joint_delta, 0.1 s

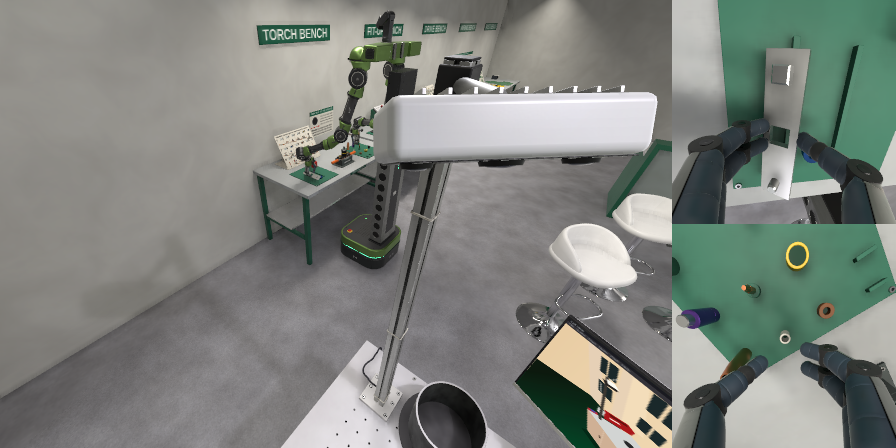R joints 17 1 82 -11 -43 -163, 505 -362 885, 0 0 -100, -88 48 0, 34, tips 0 -26 145, 12 26 146, -12 25 147. L joints 33 10 59 40 -99 51, 423 331 833, 1 -17 -99, -2 -99 17, 28, tips 0 21 143, 12 -24 146, -12 -24 146. Torso joints 824. Base. Camera -1060 1830 1866, 51 -63 -59, -77 -64 1

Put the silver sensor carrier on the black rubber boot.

R500500500500500500501t500499500i500500500m500500500 L468463578465483399485t500484494i500515495m500514495 B500500500
